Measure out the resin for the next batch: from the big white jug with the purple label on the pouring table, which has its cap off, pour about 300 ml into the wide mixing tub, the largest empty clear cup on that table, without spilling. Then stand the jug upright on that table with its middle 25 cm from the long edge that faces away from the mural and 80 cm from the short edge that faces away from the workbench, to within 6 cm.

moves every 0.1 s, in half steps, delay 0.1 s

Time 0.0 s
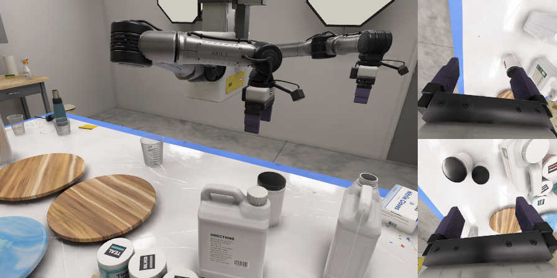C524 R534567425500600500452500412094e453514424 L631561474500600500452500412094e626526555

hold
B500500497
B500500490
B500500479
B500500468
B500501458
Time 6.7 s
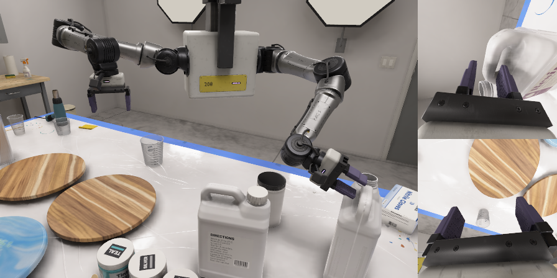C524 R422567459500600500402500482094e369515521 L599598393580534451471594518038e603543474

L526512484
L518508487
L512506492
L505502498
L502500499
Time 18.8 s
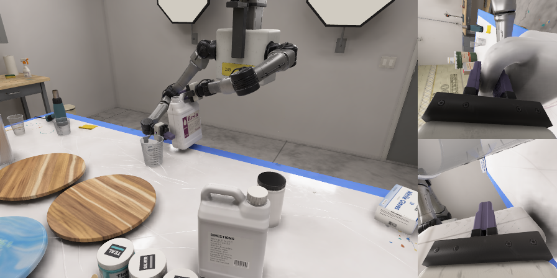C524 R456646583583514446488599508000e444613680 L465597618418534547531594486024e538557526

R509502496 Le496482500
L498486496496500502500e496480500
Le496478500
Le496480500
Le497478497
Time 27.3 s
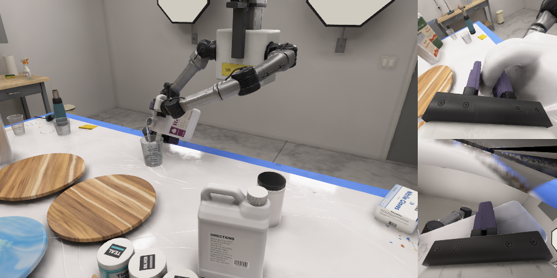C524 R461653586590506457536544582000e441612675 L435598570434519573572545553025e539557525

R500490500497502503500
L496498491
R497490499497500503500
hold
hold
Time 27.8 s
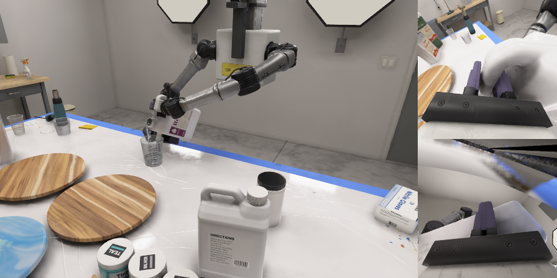C524 R461653587590506457537543582000e441612675 L434599570435519573572545553025e539557525

R496490495494500505500 L498494495503498492500
R493492490490500507500 L500490496498498495500
R491492484487502510500 L501486497495498498500e504478494
R489492485485502511500 L502484499495498498500e504478494
R490492487485500511500 L502486499495498498500e501482493
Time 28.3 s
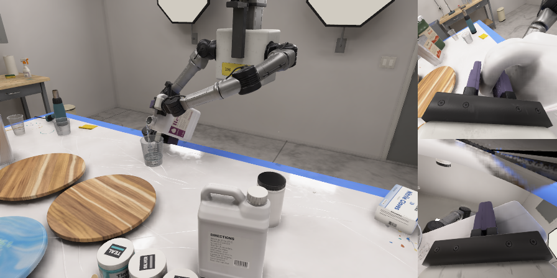C524 R460653585590506456535549580000e441612674 L435597571434521572570550550024e539556524

R490492487487500510500 L501488497496498495500e499482494
R493492490491500509500 L500490496498498495500e498482496
R494490492493500508500 L499490494e499480498
R496492495 L497494493503498492500e496486500
Le496488500
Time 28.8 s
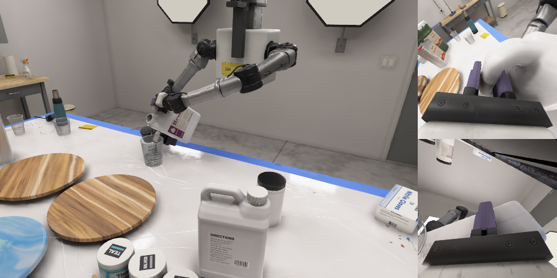C524 R458653582590507456533556576000e441613671 L436595572433523571568556547024e541554523

Le496488500
Le496488500
Le498488501
Le498486501
Le496486500
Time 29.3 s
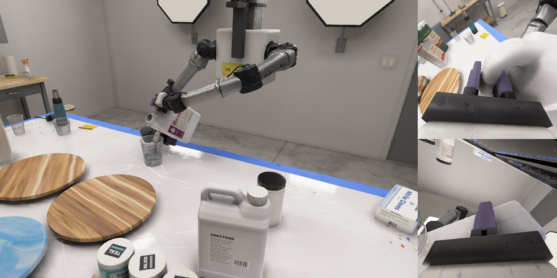C524 R458653582590507456533556576000e441613671 L436595572433523571568556546024e541554523

Le496488500
Le496488500
Le496486500
Le496488500
Le498486501
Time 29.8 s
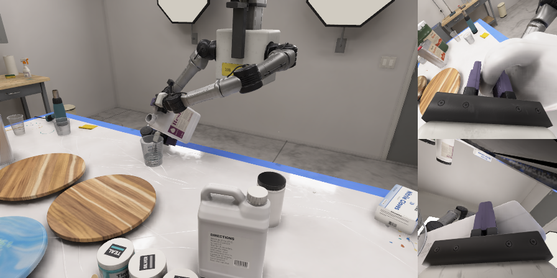C524 R458653582590508456533556576000e441613671 L436595572433523571568556546024e541554523

Le498486501
Le496488500
Le497488499
Le496488500
Le496488500
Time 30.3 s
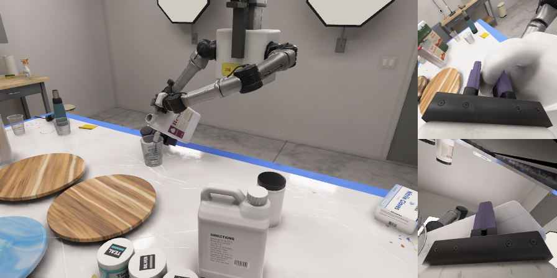C524 R458653582590507456533556576000e441613671 L436595572433523571568556546024e541554523

Le496488500
Le496488500
Le498486501
Le498486501
Le496488500
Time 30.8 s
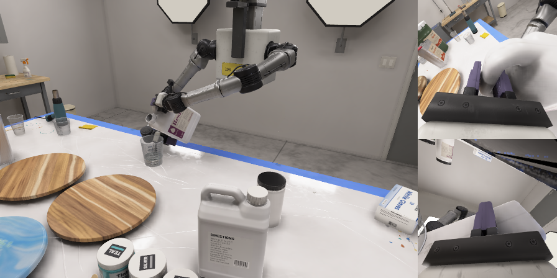C524 R458653582590508456533556576000e441613671 L436595572433523571568556546024e541554523

Le497488499
Le496488500
Le496486500
Le496488500
Le496488500
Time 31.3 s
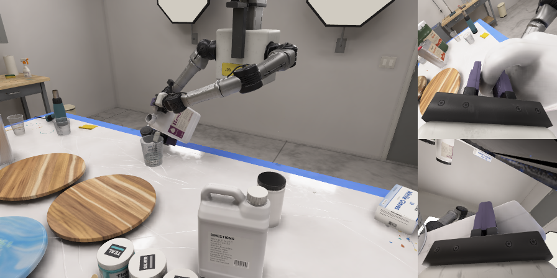C524 R458653582590508456533556576000e441613671 L436595572433523571568556546024e541554523

Le498486501
Le498486501
Le496488500
Le497488499
Le496488500
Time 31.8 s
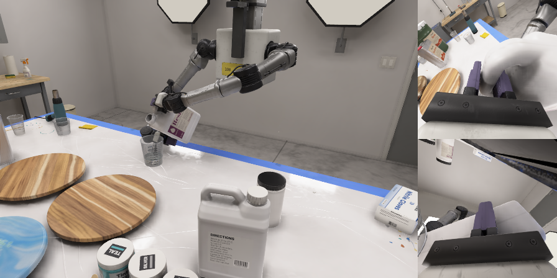C524 R458654582590508456533556576000e441613671 L436595572433523571568556546024e541554523

Le496488500
Le496488500
Le496488500
Le498486501
Le498486501
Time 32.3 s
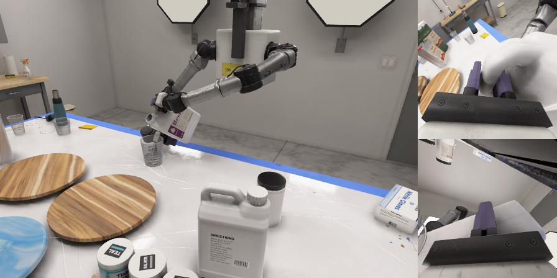C524 R458653582590508456533556576000e441613671 L436595572433523571568556546024e541554523

Le496488500
Le497488499
Le496488500
Le496486500
Le496488500
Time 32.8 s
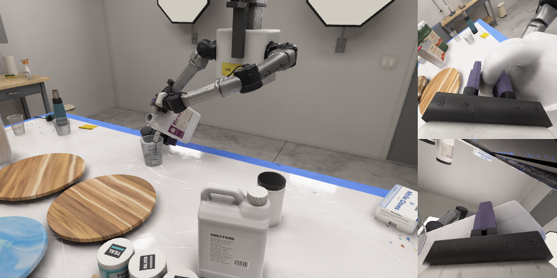C524 R458653582590508456533556576000e441613671 L436595572433523571568556546024e541554523

Le496488500
Le498486501
Le498486501
Le496488500
Le497490499
